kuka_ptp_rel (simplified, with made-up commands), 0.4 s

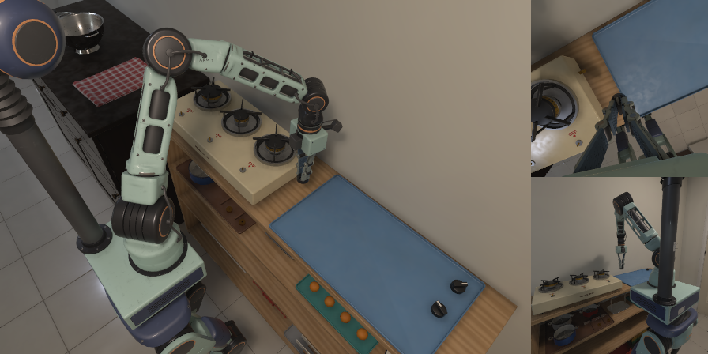R joints -37 34 -60 104 34 61 -24, 493 -62 166, 0 0 -100, -19 -98 0, 11. Torso joints 405. Base. Camera -72 -527 980, 43 49 -76, 75 -66 1

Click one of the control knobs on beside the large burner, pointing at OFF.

PTP_REL {A1 -14.88, A2 -5.19, A3 -2.86, A4 2.93, A5 -4.12, A6 0.67, A7 11.39}
GRIP(0.4)
